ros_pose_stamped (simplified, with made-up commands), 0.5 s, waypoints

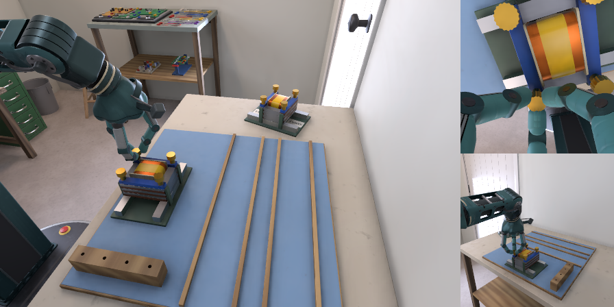R 519 89 99, -1 -1 -100, -68 -73 1, 11, tips 0 -15 150, 12 7 150, -11 7 149. Base. Camera 839 -287 455, -21 74 -64, 97 25 -3
pose: {position: {x: 0.5191, y: 0.0891, z: 0.0991}, orientation: {x: 0.931, y: -0.364, z: -0.002, w: 0.005}}
gripper: {position: 0.0111}
thumb: {thumb_x: 0.0000, thumb_y: -0.0147, thumb_z: 0.1501}
index: {index_x: 0.0119, index_y: 0.0069, index_z: 0.1498}
middle: {middle_x: -0.0113, middle_y: 0.0065, middle_z: 0.1493}
base: {forward: 0.0000, left: 0.0000, turn_left: 0.000}

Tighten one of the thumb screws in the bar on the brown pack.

pose: {position: {x: 0.5195, y: 0.0890, z: 0.0992}, orientation: {x: 0.831, y: -0.557, z: -0.001, w: 0.001}}
gripper: {position: 0.0125}
thumb: {thumb_x: 0.0000, thumb_y: 0.0078, thumb_z: 0.1364}
index: {index_x: -0.0150, index_y: -0.0087, index_z: 0.1285}
middle: {middle_x: 0.0157, middle_y: -0.0089, middle_z: 0.1280}
base: {forward: -0.0002, left: 0.0000, turn_left: 0.000}
